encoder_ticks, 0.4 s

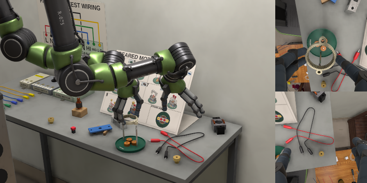R joints 22 0 98 36 -101 55, 494 -312 183, 33 -7 -94, 19 -97 14, 126, tips 0 -75 146, 12 74 147, -12 74 147. L joints -54 9 77 -35 -67 -115, 404 -130 124, -3 0 -100, 100 5 -3, 59, tips 0 38 145, 12 -37 146, -12 -37 146. Torso joints 832. Base. Camera -538 -1267 855, 60 69 -39, 74 -67 -4
2299,2043,3159,2459,897,2673,126,0,-75,146,12,74,147,-12,74,147,1434,2155,2921,1653,1286,740,59,0,38,145,12,-37,146,-12,-37,146,832,0,0,2048

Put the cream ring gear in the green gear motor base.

2299,2043,3159,2459,897,2673,126,0,-75,146,12,74,147,-12,74,147,1437,2158,2902,1654,1307,744,44,0,30,144,12,-29,145,-12,-30,146,832,0,0,2048
